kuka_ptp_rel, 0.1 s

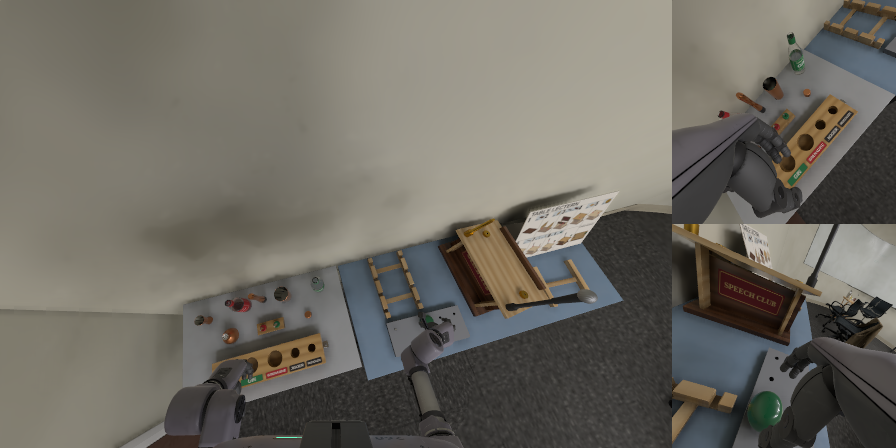R joints -28 3 74 -51 -46 129, 204 -385 103, 21 1 -98, 5 -100 0, 77, tips 15 1 124, 25 93 125, 5 93 125, -11 40 66, -27 38 59. L joints -60 -1 140 1 -75 1, 40 263 304, -53 -3 -85, -85 -1 53, 42, tips 15 -19 124, 23 -75 126, 5 -75 125, -11 -40 66, -27 -37 59. Torso joints 765. Base. Head 0 67. Camera 218 0 1074, 39 0 -92, 0 -100 0

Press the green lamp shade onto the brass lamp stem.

R: PTP_REL {A1 0.63, A2 -0.01, A3 -1.62, A4 -0.74, A5 0.64, A6 1.05}
R: GRIP(77.2)
L: GRIP(41.8)
